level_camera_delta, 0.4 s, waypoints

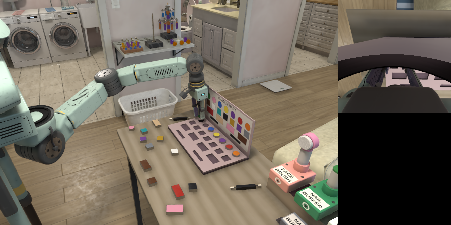R 125 596 966, 13 99 6, 40 0 -92, 26. Base. Camera 1492, -2 52 85, 100 3 0

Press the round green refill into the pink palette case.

R502505502500500500488 B500500500
